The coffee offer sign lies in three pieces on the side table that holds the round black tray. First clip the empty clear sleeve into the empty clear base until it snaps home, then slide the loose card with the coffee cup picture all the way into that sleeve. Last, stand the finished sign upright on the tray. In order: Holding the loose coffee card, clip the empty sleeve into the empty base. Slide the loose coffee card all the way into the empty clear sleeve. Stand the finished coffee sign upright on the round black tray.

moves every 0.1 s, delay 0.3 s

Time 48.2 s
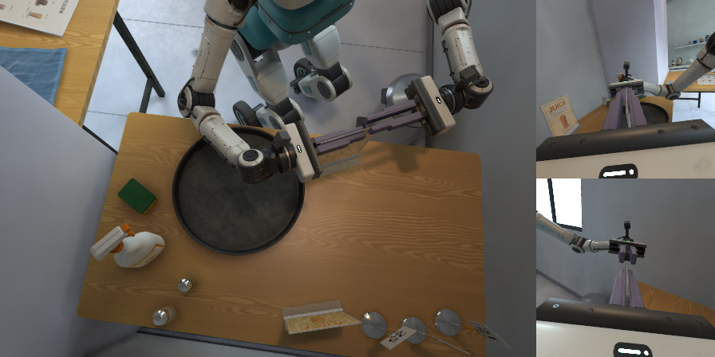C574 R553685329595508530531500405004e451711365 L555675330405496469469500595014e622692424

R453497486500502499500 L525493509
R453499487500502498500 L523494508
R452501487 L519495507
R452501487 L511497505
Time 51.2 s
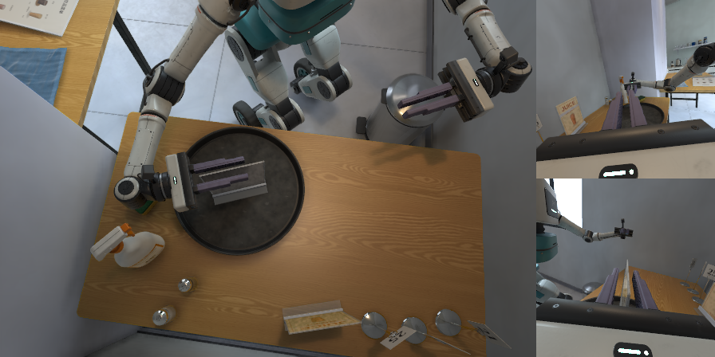C574 R486694312598503521521500402037e433701371 L572667335405496469469500595014e630688429

R500464501
R499458500
R499461500
R500471500
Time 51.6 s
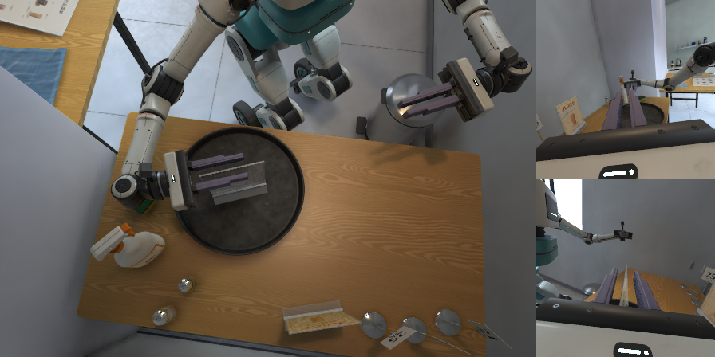C574 R486688312598503521521500402037e432700371 L572667335405496469469501595014e630688429

R500484500
R500495500
hold
hold
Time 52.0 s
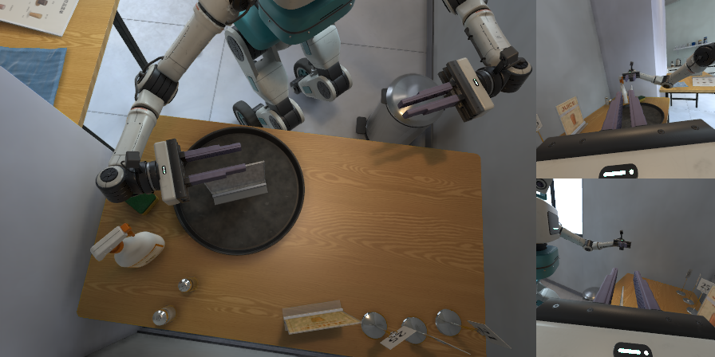C574 R486673312598503521521500402037e430695368 L572667335405496469469501595014e630688429

hold
hold
hold
hold
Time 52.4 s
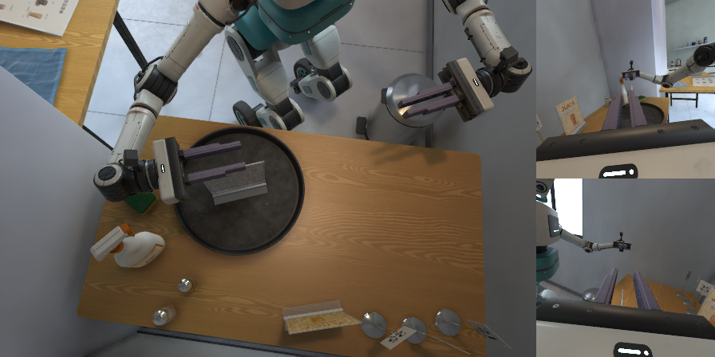C574 R486671312598503521521500402037e430695368 L572667335405496469469500595014e630688429

hold
hold
hold
hold
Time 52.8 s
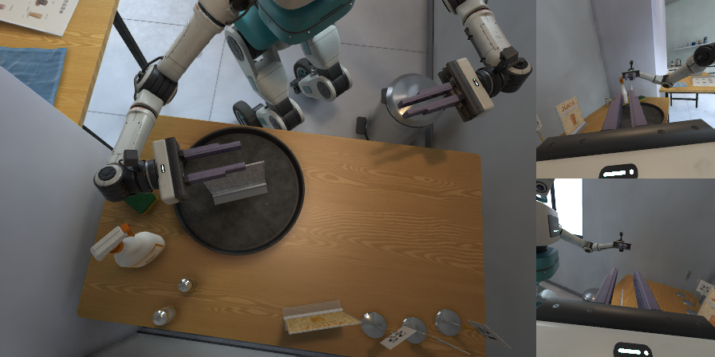C574 R486671312598503521521500402037e430695368 L572667335405496469469501595014e630688429

done
